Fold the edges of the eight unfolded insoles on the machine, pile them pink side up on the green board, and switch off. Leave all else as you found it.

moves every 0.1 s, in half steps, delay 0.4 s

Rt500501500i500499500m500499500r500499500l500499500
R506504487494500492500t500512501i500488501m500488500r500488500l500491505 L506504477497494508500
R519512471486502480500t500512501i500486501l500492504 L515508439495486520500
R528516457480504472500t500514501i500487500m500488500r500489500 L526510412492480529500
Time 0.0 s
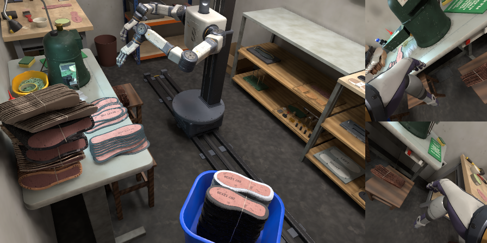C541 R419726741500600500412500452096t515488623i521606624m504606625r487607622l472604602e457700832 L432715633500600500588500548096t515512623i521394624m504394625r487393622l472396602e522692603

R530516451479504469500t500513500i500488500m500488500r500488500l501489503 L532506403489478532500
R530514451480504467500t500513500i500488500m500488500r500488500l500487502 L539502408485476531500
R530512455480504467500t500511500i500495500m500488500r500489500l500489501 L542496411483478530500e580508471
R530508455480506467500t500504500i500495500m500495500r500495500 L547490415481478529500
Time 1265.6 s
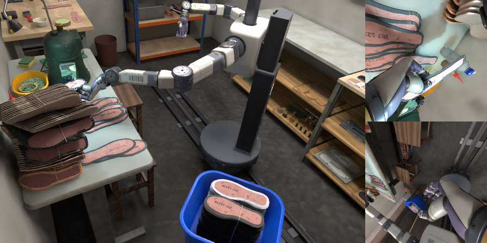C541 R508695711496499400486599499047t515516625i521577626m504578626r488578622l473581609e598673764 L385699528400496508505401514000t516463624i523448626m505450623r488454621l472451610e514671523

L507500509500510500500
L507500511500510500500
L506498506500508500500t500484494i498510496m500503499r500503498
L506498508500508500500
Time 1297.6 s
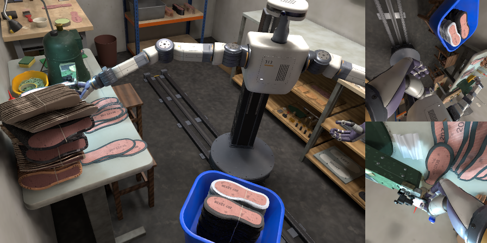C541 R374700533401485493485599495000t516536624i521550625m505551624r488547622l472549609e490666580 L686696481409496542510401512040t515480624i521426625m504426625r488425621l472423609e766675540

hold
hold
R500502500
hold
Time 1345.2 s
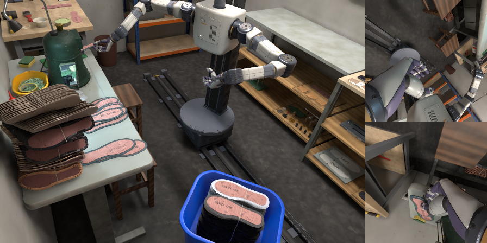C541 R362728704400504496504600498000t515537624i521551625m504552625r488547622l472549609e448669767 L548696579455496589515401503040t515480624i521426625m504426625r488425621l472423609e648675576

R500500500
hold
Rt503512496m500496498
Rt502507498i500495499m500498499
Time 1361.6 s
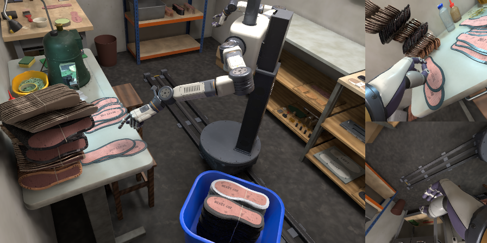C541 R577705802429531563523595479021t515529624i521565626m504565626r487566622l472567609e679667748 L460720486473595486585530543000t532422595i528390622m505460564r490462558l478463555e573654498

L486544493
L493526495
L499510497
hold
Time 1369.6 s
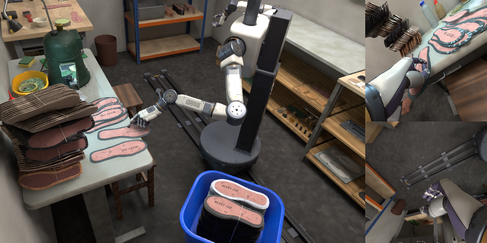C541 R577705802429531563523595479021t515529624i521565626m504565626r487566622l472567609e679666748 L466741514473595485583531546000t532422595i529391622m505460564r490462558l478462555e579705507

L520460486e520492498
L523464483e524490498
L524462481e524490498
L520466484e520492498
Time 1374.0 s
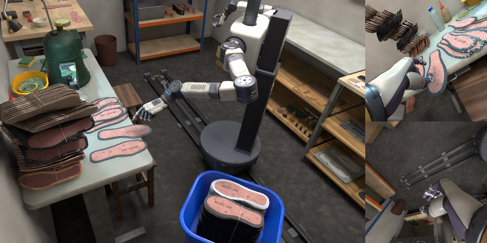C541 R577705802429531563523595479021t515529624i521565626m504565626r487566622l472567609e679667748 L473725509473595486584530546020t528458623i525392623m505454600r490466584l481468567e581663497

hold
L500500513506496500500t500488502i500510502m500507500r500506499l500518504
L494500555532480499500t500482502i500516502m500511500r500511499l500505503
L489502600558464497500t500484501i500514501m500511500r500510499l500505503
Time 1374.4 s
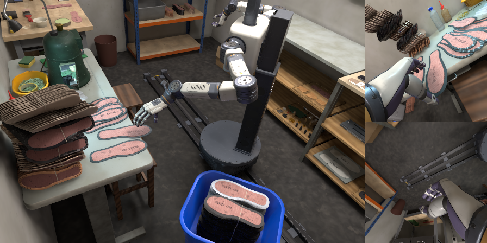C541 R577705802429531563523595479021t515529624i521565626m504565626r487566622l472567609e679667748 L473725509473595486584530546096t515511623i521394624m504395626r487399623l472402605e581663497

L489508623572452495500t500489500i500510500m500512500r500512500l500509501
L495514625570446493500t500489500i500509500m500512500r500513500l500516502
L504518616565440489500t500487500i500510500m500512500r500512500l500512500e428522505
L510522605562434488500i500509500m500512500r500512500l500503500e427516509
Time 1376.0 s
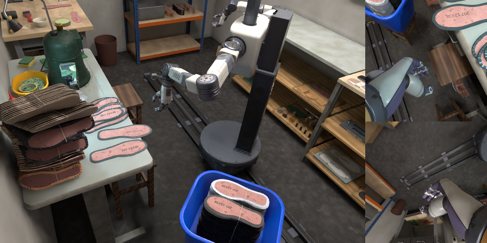C541 R577705802429531563523595479021t515529624i521565626m504565626r487566622l472567609e679666748 L481739559439577518450445567035t515477624i521428625m504427625r487425622l472424609e539667505

L498504432488420547500
L493500428488424553500
L488494424488432559500
L485488423488436566500
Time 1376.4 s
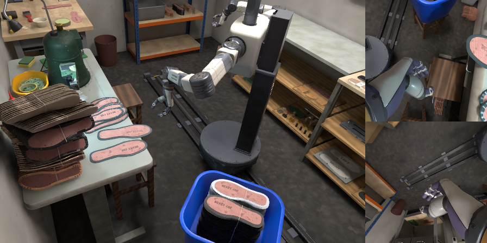C541 R577705802429531563523595479021t515529624i521565626m504565626r487566622l472567609e679666748 L483743549428565475431435531039t515480624i521426625m504426625r487425622l472424609e535667507

L479482421486442569500
L477482426489450568500
L486488455493470544500
L495496483
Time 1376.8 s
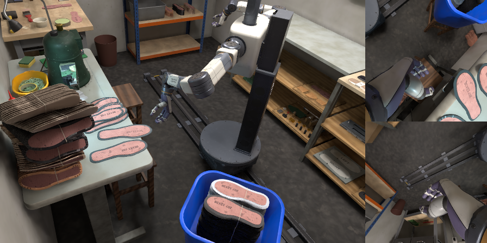C541 R577705802429531563523595479021t515529624i521565626m504565626r487566622l472567609e679666748 L481742533432534435451413506039t515480624i521426625m504426625r487425622l472424609e535667507

hold
hold
hold
L500500500
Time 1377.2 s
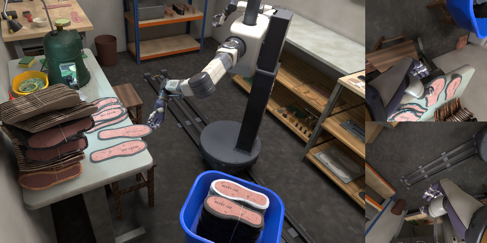C541 R577705802429531563523595479021t515529624i521565626m504565626r487566622l472567609e679666748 L478738520446506416484401503039t515480624i521426625m504426625r487425622l472424609e535668507

hold
hold
hold
L489502483t500496500i500504500m500505500r500505500l500505500
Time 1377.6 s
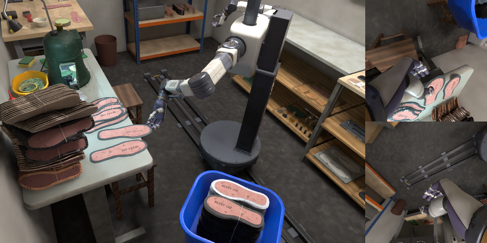C541 R577705802429531563523595479021t515529624i521565626m504565626r487566622l472567609e679666748 L478738520447506416485401503039t515480624i521426625m504426625r487425622l472424609e535668507

L478506467498500499500
L476506460t500496500i500504500m500505500r500505500l500505500
L480504466t500497500i500504500m500505500r500505500l500505500
L483502471t500497500i500504500m500505500r500505500l500505500
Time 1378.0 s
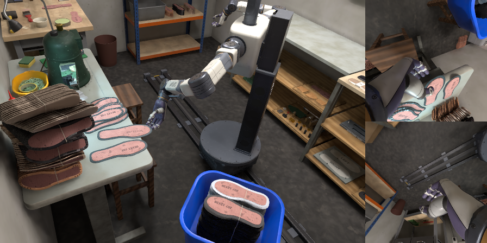C541 R577705802429531563523595479021t515529624i521565626m504565626r487566622l472567609e679666748 L478738520446506416485401503039t515480624i521427625m504426625r487425622l472424609e535668507

L483500475t500497500i500504500m500505500r500505500l500505500
L489500483t500497500i500504500m500505500r500505500l500505500
Lt500497500i500504500m500505500r500505500l500506500
Lt499496500i500504500m500505500r500505500l500506500
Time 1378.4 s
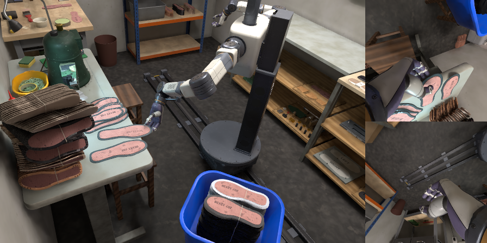C541 R577705802429531563523595479021t515529624i521565626m504565626r487566622l472567609e679666748 L473739513447505416485401504028t515475624i521432625m504433625r487432622l472431609e537667506

Lt499501500i500504500m500505500r500505500l500506500
Li500504500m500505500r500505500l500506500
Lt500503500i500504500m500506499r500505500l501506500
Li500504500m500506499r500505500
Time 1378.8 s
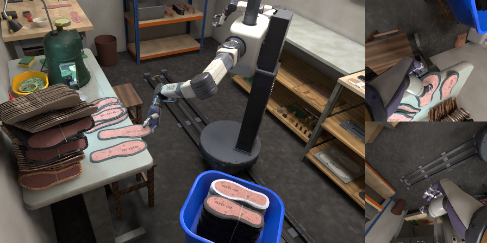C541 R577705802429531563523595479021t515529624i521565626m504565626r487566622l472567609e679666748 L472739510447505416485401504020t516472624i521437625m504439626r487438622l472437609e538667506

Li500504500m500504500r500505500
Li500504500l500501500
Li500505500
Lt500497500
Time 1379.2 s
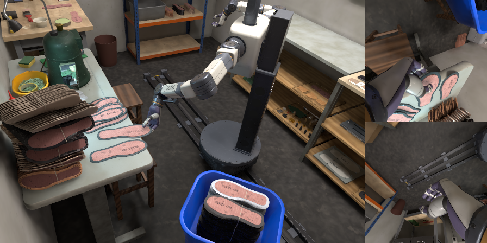C541 R577705802429531563523595479021t515529624i521565626m504565626r487566622l472567609e679666748 L472739510447505416485401504014t515473624i521442625m504446625r487445622l472445609e538667506

Lt501492499i500501499m500502499
Lt501488498i499503498m500503499
Lt501485496i499505497m500504498
Lm500504499r500504500l500503500
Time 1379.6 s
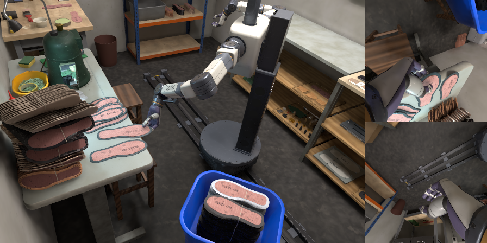C541 R577705802429531563523595479021t515529624i521565626m504565626r487566622l472567609e679666748 L472739510447505416485401504010t515473624i521447626m504449625r487449622l473447609e538667506

Li500506498m500505498l500504500
hold
Lm501505498
Lt501490497i499506498
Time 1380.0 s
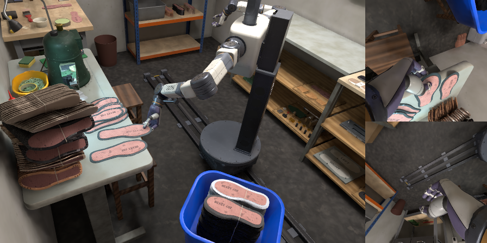C541 R577705802429531563523595479021t515529624i521565626m504565626r487566622l472567609e679666748 L472739510447505416485401504000t516465623i520449624m504451625r487449622l472447609e538667506

hold
hold
hold
L499472508
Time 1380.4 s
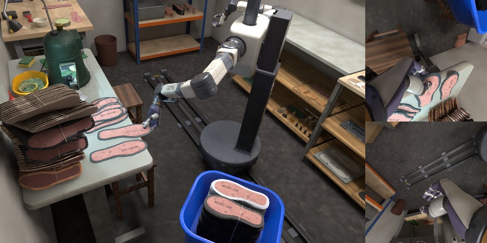C541 R577705802429531563523595479021t515529624i521565626m504565626r487566622l472567609e679666748 L472739510447505416485401503000t516465623i521449624m504452625r487453622l472451609e538667506

L496444518
L488420530
L479416537
L463414544
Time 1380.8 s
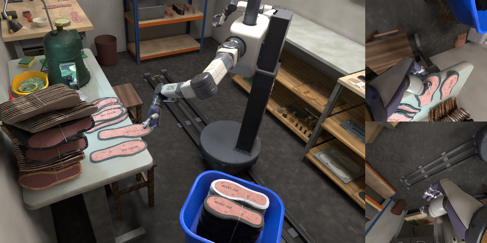C541 R577705802429531563523595479021t515529624i521565626m504565626r487566622l472567609e679666748 L472739510447505416485401504000t516465623i520450625m504452625r487453622l472451609e538667505

L448418545
L430430543497500501500
L416442541497500503500
L404454539495502502500
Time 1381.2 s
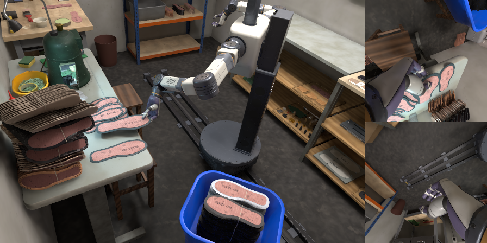C541 R577705802429531563523595479021t515529624i521565626m504565626r487566622l472567609e679666748 L469725515446506416485401503000t516465623i520450624m504452625r487453622l472451609e539667505

Re499500502 L398458537495502502500e426480555
L396460536495502502500e428476562
L397458534496502505500e431478563
L396460536496502505500e436484567
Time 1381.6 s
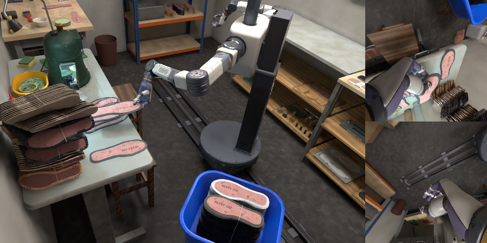C541 R577705802429531563523595479021t515529624i521565626m504565626r487566622l472567609e679666748 L457711524446505416485401504000t516465623i520450624m504452625r487453622l472451609e529666510

L405462535497502503500e443484567
Re500494500 L439476523e463492546
L476490509499502502500e485498518
Le500496500
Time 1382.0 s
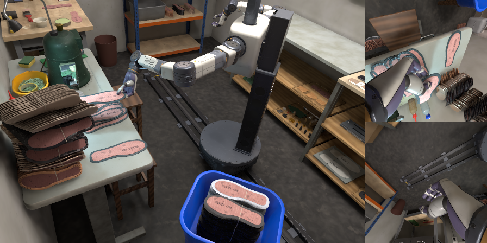C541 R577705802429531563523595479021t515529624i521565626m504565626r487566622l472567609e679667748 L433701532446500416488401507000t516465623i520450624m504452625r487453622l472451609e511662526

hold
L500500500t500489497m500505497
hold
hold
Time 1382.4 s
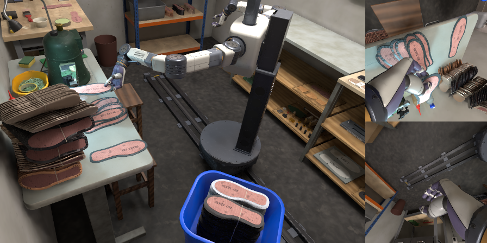C541 R577705802429531563523595479021t515529624i521565626m504565626r487566622l472567609e679667748 L423697536445499416489401509000t516465623i520450624m504452625r487453622l472451609e506660532

hold
hold
hold
hold
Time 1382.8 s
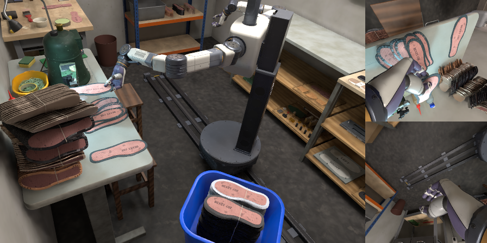C541 R577705802429531563523595479021t515529624i521565626m504565626r487566622l472567609e679667748 L423697536445499417489401509000t515465624i520450624m504452625r487453622l472451609e506660532

hold
hold
hold
hold
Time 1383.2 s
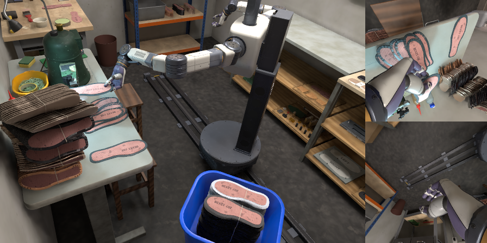C541 R577705802429531563523595479021t515529624i521565626m504565626r487566622l472567609e679667748 L423697536445499417489401509000t515465624i520450624m503452625r487453622l472451609e506660531

hold
hold
hold
hold
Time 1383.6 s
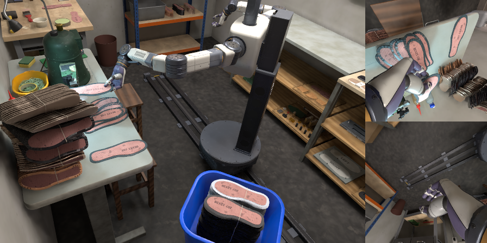C541 R577705802429531563523595479021t515529624i521565626m504565626r487566622l472567609e679667748 L423697535445499417489401509000t515465624i520450624m503452625r487453622l472451609e506660531

hold
hold
hold
hold
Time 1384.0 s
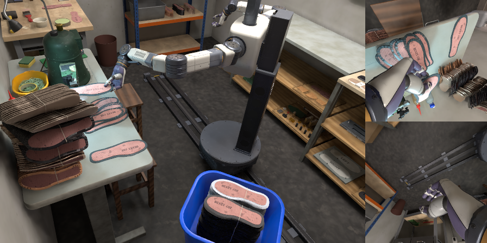C541 R577705802429531563523595479021t515529624i521565626m504565626r487566622l472567609e679667748 L423697535445499417489401509000t515465624i520450624m503452625r487453622l472451609e506660531

hold
hold
hold
hold
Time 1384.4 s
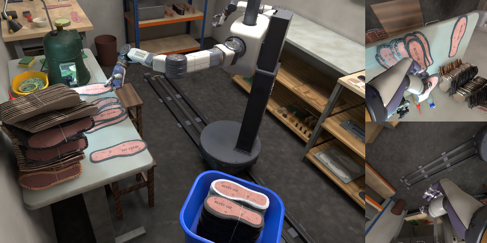C541 R577705802429531563523595479021t515529624i521565626m504565626r487566622l472567609e679667748 L423697535445499417489401509000t515465624i520450624m503452625r487453622l472451609e506660531

hold
Lt499489497i500504499m501505498
hold
hold
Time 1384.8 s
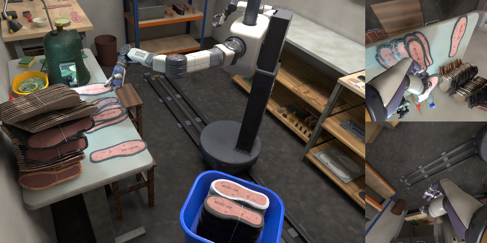C541 R577705802429531563523595479021t515529624i521565626m504565626r487566622l472567609e679667748 L423697535445499417489401509000t515465624i520450624m503452625r487453622l472451609e506660531

hold
hold
hold
hold
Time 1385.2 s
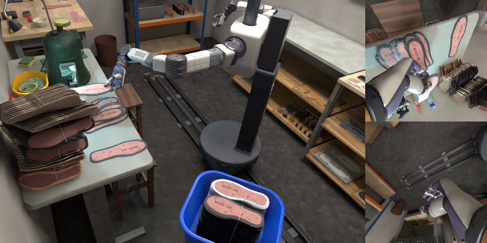C541 R577705802429531563523595479021t515529624i521565626m504565626r487566622l472567609e679667748 L423697535445499417489401509000t515465624i520450625m504452625r487453622l472451609e506660531

hold
hold
hold
hold
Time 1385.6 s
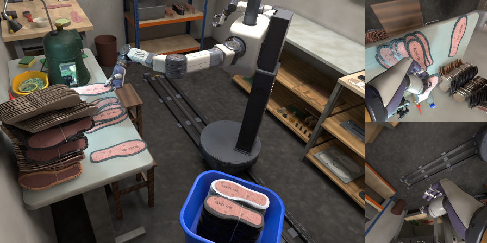C541 R577705802429531563523595479021t515529624i521565626m504565626r487566622l472567609e679667748 L423697535445499417489401509000t515465624i520450625m504452625r487453622l472451609e506660531

hold
hold
hold
hold
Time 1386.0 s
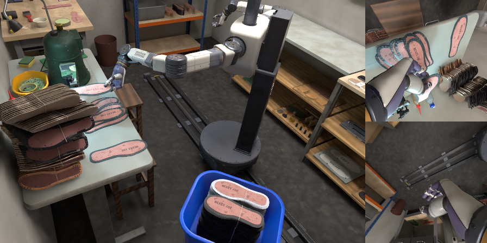C541 R577705802429531563523595479021t515529624i521565626m504565626r487566622l472567609e679667748 L423697535445499417489401509000t515465624i520450625m504452625r487453622l472451609e506660531

hold
hold
hold
hold
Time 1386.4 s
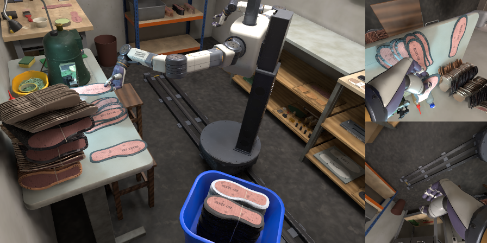C541 R577705802429531563523595479021t515529624i521565626m504565626r487566622l472567609e679667748 L423697535445499417489401509000t515465624i520450625m504452625r487453622l472451609e506660531

hold
hold
hold
hold
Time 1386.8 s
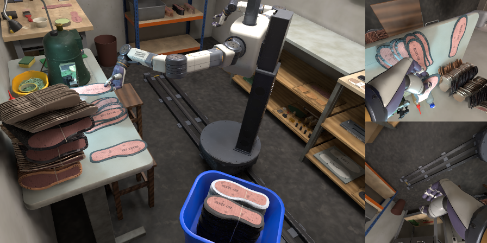C541 R577705802429531563523595479021t515529624i521565626m504565626r487566622l472567609e679667748 L423697535445499417489401509000t515465624i520450625m504452625r487453622l472451609e506660531

hold
hold
hold
hold
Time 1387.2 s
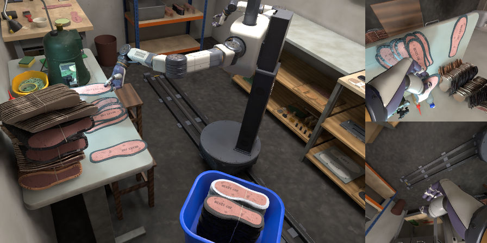C541 R577705802429531563523595479021t515529624i521565626m504565626r487566622l472567609e679667748 L423697535445499417489401509000t515465624i520450625m504452625r487453622l472451609e506660531

hold
hold
L480504504496506505500
L462508506493510508500
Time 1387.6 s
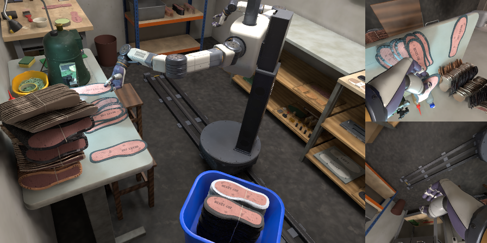C541 R577705802429531563523595479021t515529624i521565626m504565626r487566622l472567609e679667748 L423697535445499417489401509000t515465624i520450625m504452625r487453622l472451609e506660531

L449510508490514509500
L452508511492512510500
L467506516495508507500
L486504523
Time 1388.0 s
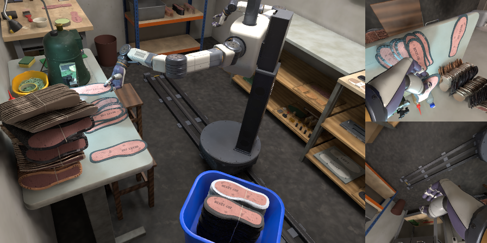C541 R577705802429531563523595479021t515529624i521565626m504565626r487566622l472567609e679667748 L421697536443496418491401510000t515465624i520450625m504452626r487453622l472451609e505660533

L496506518
L499510508
L499510504
L498506506
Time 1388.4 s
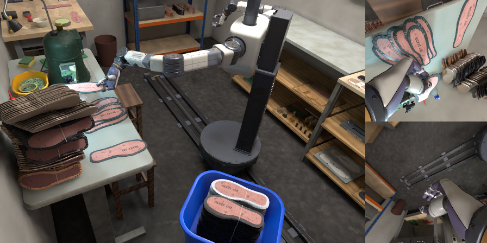C541 R577705802429531563523595479021t515529624i521565626m504565626r487566622l472567609e679667748 L413699538438490422497401515000t515465624i520450625m504452625r487453622l472451609e503661537

L499502508
L499500510
L498500512
L498500512
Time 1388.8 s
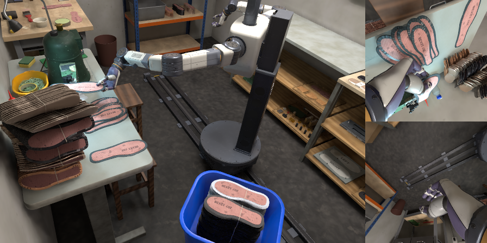C541 R577705802429531563523595479021t515529624i521565626m504565626r487566622l472567609e679667748 L412700541438490422497401515000t515465624i520450625m504452625r487453622l472451609e501662539

L498500512
L499500510
L497500509500502500500
L499500510499504502500
